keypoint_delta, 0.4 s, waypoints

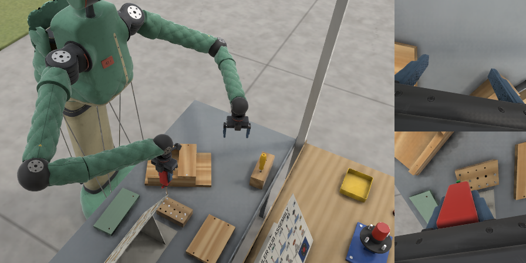R -119 1389 1097, 1 100 0, 85 -1 -52, 42. L 232 1479 1447, 0 100 0, 100 0 -1, 110. Base. Camera 1612, 1 71 71, 100 -2 0

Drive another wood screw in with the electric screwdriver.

R500507500508500495491500505 L500500501499501499499500500 B500500499
